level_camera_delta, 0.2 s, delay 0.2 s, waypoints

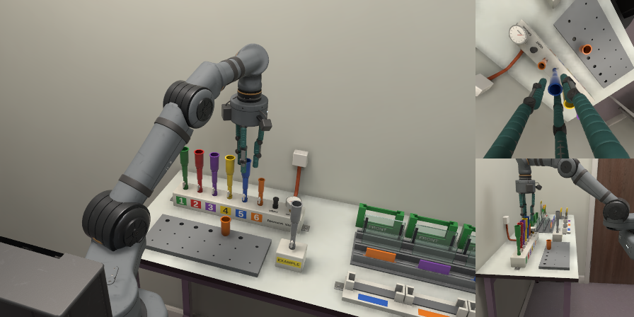R 39 639 1078, 0 100 0, -32 0 -95, 37. Base. Camera 1641, 1 50 87, 100 -2 0

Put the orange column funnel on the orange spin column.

R500492500500498500500 B500500500
